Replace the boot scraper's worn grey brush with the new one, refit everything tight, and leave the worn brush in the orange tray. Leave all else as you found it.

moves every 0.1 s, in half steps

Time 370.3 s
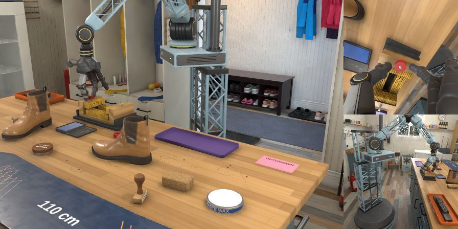C517 R401600657500600500530500595045t500464676i530616665m500533678r470615665e485456688

Ri500506494r500509492
Ri500504497r500509492
R500496500
R500478500i500501499r500505496
R501456499500496500500r500504496
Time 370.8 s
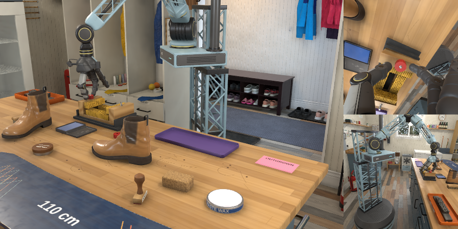C517 R401598657499600500530500595045t500464676i530624657m500533678r470623659e485455688

R508444488500478500500i500501499r500502498
R517446472500458500500i500504496
R527454452500428500500
R537460439500404500500
R541464431500392500500
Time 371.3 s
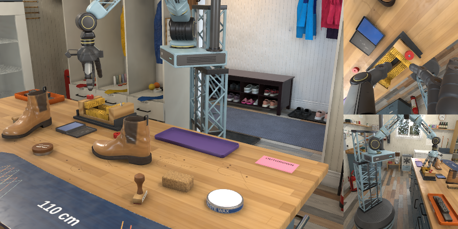C517 R405586650499600500491500600045t500464676i530622659m500533678r470625656e488448695

R545468427500390497500
R546476426500390497500e495494509
R545482427499390499500e494500503
R547490424499390499500
R546494423499390499500
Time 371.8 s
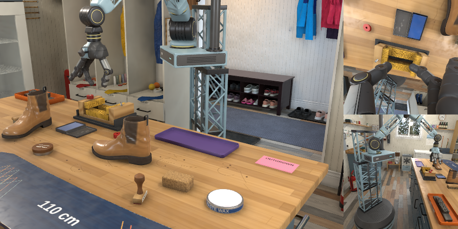C517 R418579629500600500407499537045t500464676i530622660m500533678r470625657e487447697

R546500423499390499500
R544504424499390499500
R543514428499390499500
R539526436499390499500
R534542445499390499500
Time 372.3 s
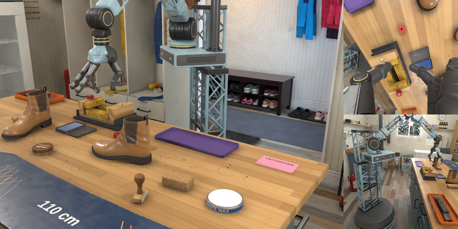C517 R430582609499600501419500441045t500464676i530622660m500533678r470625657e481452693

R532554450499392499500
R528564455499394499500
R526568456497396497500
R523570459499396499500e465554473
R525572461499396499500e469558472
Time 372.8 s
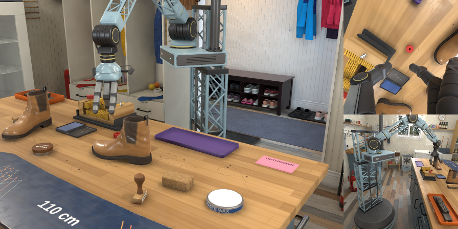C517 R437598597500600501502501400045t500464676i530622660m500533678r470625657e471465687

R526570462499398499500e468560473
R524564462499404499500e469558477
R517550469499422499500
R513538480499446499500
R508520488497470500500
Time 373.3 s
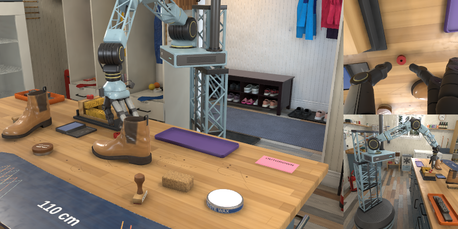C517 R442613588500600501571501429045t500464676i530622660m500533678r470625657e464479681

R503506497497488500500
R500500500
hold
hold
R500510503
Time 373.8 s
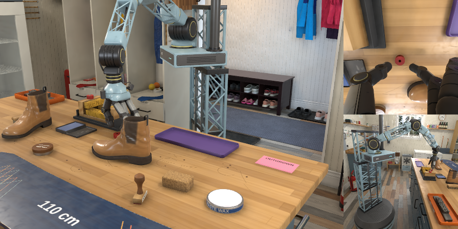C517 R443615588500600500575500433045t500464676i530622660m500533678r470625657e464480681

R502526507
R502538507
R502538504
R501526501
R501512501
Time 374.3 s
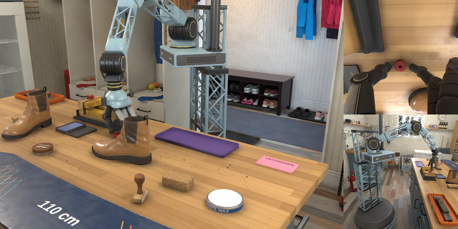C517 R443622589500600500575500433045t500464676i530622660m500533678r470625657e463484679

R500502500
hold
Rt500501500i500503497
Rt500504500m500496500
Rt500505500m500495500
Rt500505500
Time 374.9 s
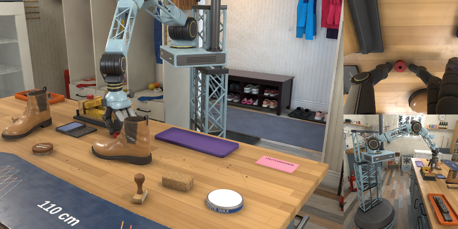C517 R443623588500600500575500433042t500466676i530621660m500531678r470625657e463484679

Rt500505500m500495500
Rt500505500m500495500
Rt500505500m500495500
Rt500505500m500495500
Rt500501500m500498500
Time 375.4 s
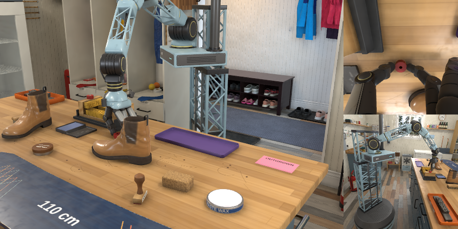C517 R443623588500600500575500433028t500473676i530621660m500525678r470625657e463484679

Rt500506498i500502498m500490497r500496504
Rt500511496i500498502m500482493r500493506
Rt500514494i500494505m500478491r500493506
Rt500514495i500493506r500492506
R500486503500498500500t500515495i500492506m500478492r500492506
